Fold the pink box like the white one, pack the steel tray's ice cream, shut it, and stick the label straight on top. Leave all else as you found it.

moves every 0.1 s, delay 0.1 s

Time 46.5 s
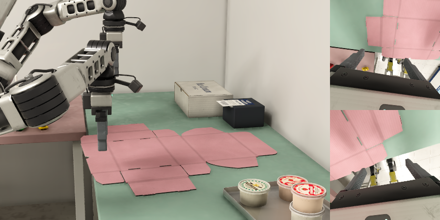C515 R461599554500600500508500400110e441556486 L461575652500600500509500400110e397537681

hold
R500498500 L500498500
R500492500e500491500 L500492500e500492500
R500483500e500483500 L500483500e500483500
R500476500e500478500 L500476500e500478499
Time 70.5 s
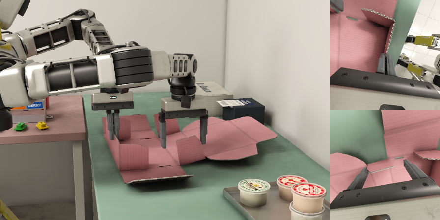C515 R511611584502600501403502474097e481546518 L464612595505598479403500475002e434540671

R470491492
R472496493499500503489
R475502494
R479506494500500503491
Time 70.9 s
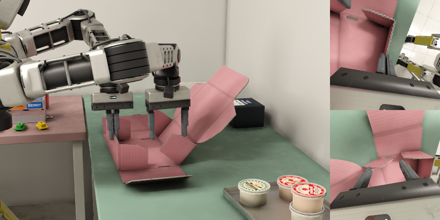C515 R500605581502600500404502474077e479542512 L464612595505598479403500476002e434540671

R482509495
R485510496499500502494
R487509497
R490508497
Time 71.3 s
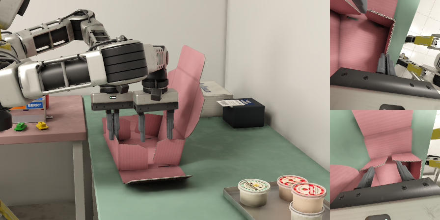C515 R493606579502600501404502474062e479542508 L464612595505598479403500476002e434540671

R494508498
R497509499
hold
hold
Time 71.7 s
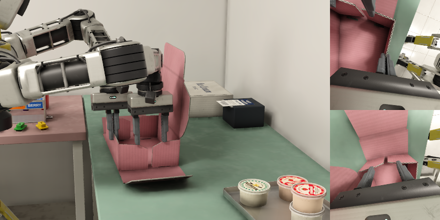C515 R490608578502600500404502474062e478543507 L464612595505598479403500475002e434540671

hold
L502505501501498500518
hold
hold
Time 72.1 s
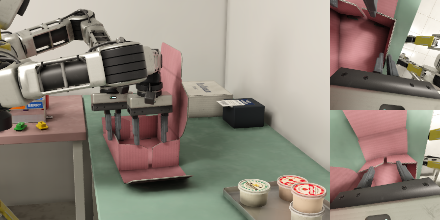C515 R490608578501600500404501474062e478543507 L464612595505598480403500474020e434540671

hold
L499491504500498501500
L498475510500496501500
L498469518499493501500
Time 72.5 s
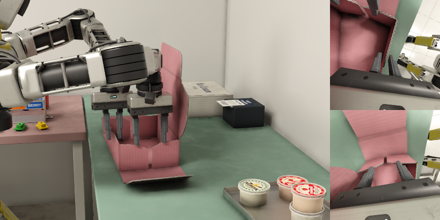C515 R490608578501600500404501474062e478543507 L464610597505598480404500472020e434540671

L499476527499490502497
L500487534499487504500e478494524
L501495539499484505500e476498526
L502500543499482505496e474502527
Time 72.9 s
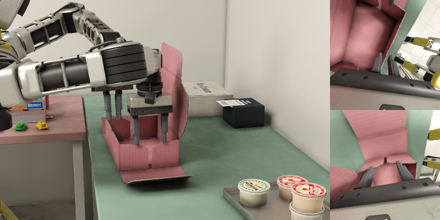C515 R490608578501600500404501474062e478543507 L463601609505598479410496456017e426535680

L502500544499481504500
L502500543499481504500
L502500542499482504500
L502501543499482505496
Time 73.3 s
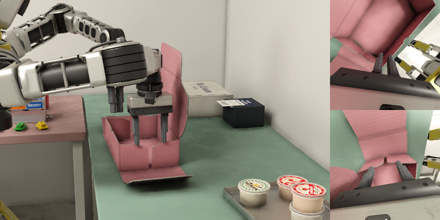C515 R490608578501600500404501474062e478543508 L464600628505598479426490433013e414537691

L502501543499482505500e476504515
L502502543499482504500e476503513
L502503543499482504500e478505512
L503506542499481504500e481507510
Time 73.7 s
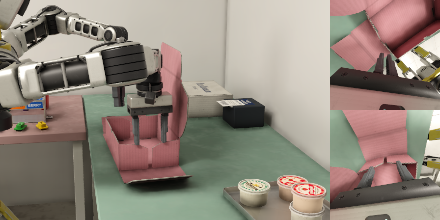C515 R490608578501600500404501474062e478543507 L464601646505597478448484416009e403539698

L504509542499481504500e484508508
L504511542499482504503e486508507
L504511542499482504503
L504512540499482504488
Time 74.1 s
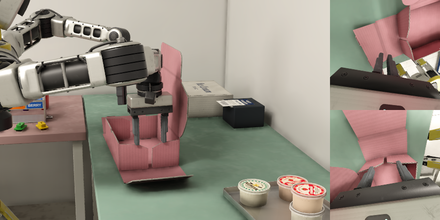C515 R490608578501600500404501474062e478543507 L465604665505597477474479406012e396543702

L504514539499482505500
L504517534499482504500
L504523526499483504500
L503529516499483504500
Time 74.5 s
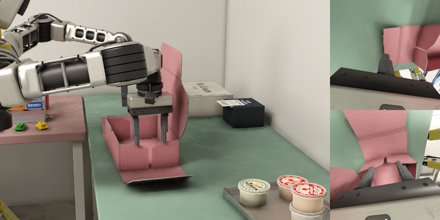C515 R490608578501600500404501474062e478543508 L466611680505597477502477403000e393547704

L503536507499484504500e506507499
L502530502499488502500
L502515501500494501500
hold
